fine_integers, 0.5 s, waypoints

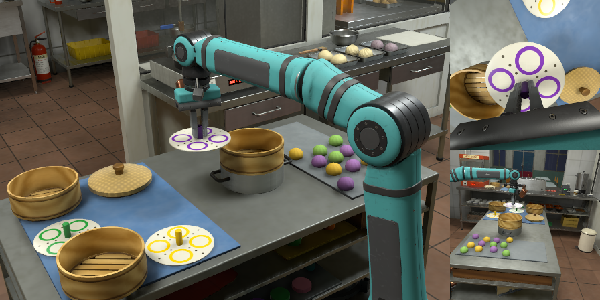R 678 75 192, 0 1 -100, 32 95 1, 15. Base. Camera -434 774 736, 75 -52 -42, -59 -81 -4
67792,7485,19216,5023,30973,101,1498,0,0,0

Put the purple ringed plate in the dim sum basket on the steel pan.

66376,-8778,19279,8302,30257,58,15,-3,-1,0
